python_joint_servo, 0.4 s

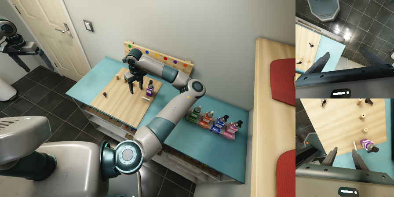R joints 92 54 -76 117 -82 104 33, 524 -289 198, -1 -1 -100, 52 -85 0, 61. L joints 118 42 -103 87 -70 97 -136, 640 289 306, 0 0 -100, 0 100 0, 128. Torso joints 704. Base. Camera -26 -279 894, 56 -9 -82, -11 -99 4
right.servo_j([1.607, 0.939, -1.329, 2.036, -1.428, 1.809, 0.570])
right.gripper.move(0.061)
left.servo_j([2.056, 0.724, -1.790, 1.514, -1.219, 1.700, -2.368])
left.gripper.move(0.128)
torso.move(0.704)
base.move(0.000, 0.000, 0.000)

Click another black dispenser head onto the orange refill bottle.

right.servo_j([1.654, 0.614, -1.429, 1.836, -1.461, 1.738, 0.810])
left.servo_j([2.056, 0.726, -1.789, 1.516, -1.219, 1.699, -2.367])
torso.move(0.705)
